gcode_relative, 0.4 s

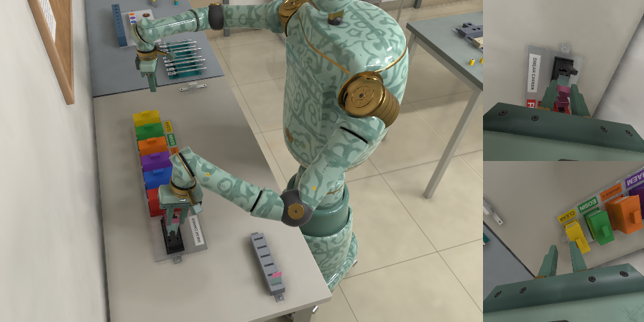R 535 -360 180, 0 0 -100, 26 97 0, 24. L 565 193 104, 25 2 -97, 97 0 25, 25. Base. Camera 591 909 1039, -21 -67 -71, -96 29 0

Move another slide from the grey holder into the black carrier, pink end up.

T2 G91 G1 X2.0 Y-0.4 Z-2.8 A-0.2 B4.3 C0.0 S22.4
